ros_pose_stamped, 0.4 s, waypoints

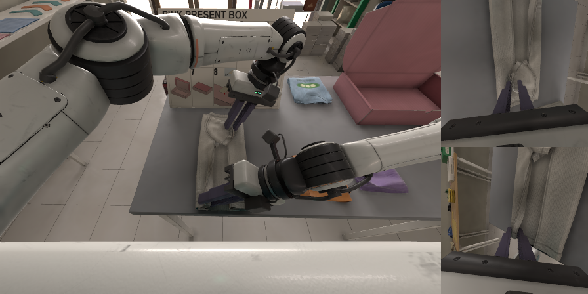R 259 31 826, 2 71 -71, -3 -71 -71, 18. L 493 -36 840, 1 34 -94, -11 93 34, 18. Base. Head 0 55. Camera 142 0 1218, 57 0 -82, 0 -100 0
right_pose: {position: {x: 0.2586, y: 0.0313, z: 0.8263}, orientation: {x: -0.924, y: 0.017, z: -0.005, w: 0.382}}
right_gripper: {position: 0.0182}
left_pose: {position: {x: 0.4929, y: -0.0362, z: 0.8400}, orientation: {x: -0.052, y: 0.983, z: 0.175, w: 0.012}}
left_gripper: {position: 0.0181}
base: {forward: 0.0000, left: 0.0000, turn_left: 0.000}
head: {pan: -0.001, tilt: 0.960}

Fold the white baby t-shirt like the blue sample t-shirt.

right_pose: {position: {x: 0.2591, y: 0.0310, z: 0.8271}, orientation: {x: -0.925, y: 0.017, z: -0.005, w: 0.381}}
right_gripper: {position: 0.0242}
left_pose: {position: {x: 0.4929, y: -0.0369, z: 0.8402}, orientation: {x: -0.053, y: 0.984, z: 0.170, w: 0.013}}
left_gripper: {position: 0.0240}
